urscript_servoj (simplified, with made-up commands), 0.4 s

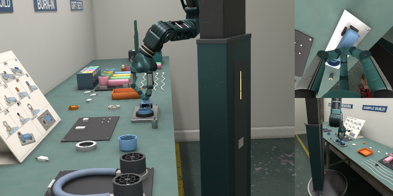R joints -85 -37 129 -34 -69 -119, 147 120 67, 0 1 -100, -86 -51 0, 0, tips 0 -6 152, 6 4 151, -6 3 152. Torso joints 765. Base. Camera -669 1327 379, 54 -81 -21, -84 -55 -5
servoj([-1.4905, -0.6536, 2.2434, -0.5970, -1.1986, -2.0732])
rq_move(255)
set_thumb([0.000, -0.006, 0.152])
set_index([0.006, 0.004, 0.151])
set_middle([-0.006, 0.003, 0.152])
set_torso([0.765])
set_base([0.000, 0.000, 0.0000])

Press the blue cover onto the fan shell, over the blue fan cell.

servoj([-1.4892, -0.6516, 2.2498, -0.5917, -1.2119, -2.0854])
rq_move(155)
set_thumb([0.000, -0.037, 0.152])
set_index([0.032, 0.019, 0.152])
set_middle([-0.033, 0.018, 0.152])
set_base([0.000, 0.000, -0.0003])
